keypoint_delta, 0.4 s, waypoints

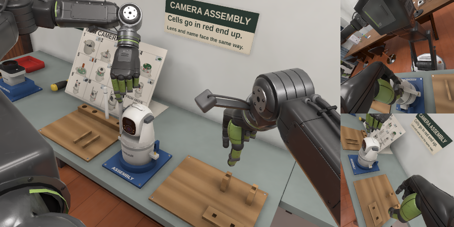R 150 371 432, 1 100 0, -3 0 100, 24, tips 15 20 125, 15 74 126, 6 44 74, -10 41 66, -21 39 59. L -113 402 677, 1 100 -1, 3 1 100, 2, tips 15 -34 124, 16 -57 125, 7 -45 62, -10 -43 56, -22 -42 51. Base. Camera 608, 4 55 83, 100 -7 0

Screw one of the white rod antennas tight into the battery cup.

R500500499500500506500500497t500500500i500500500m500500500r500500500l500500500 L501499499510501491485501512t501489496i502512496m500501500r500501500l501500500 B500500500
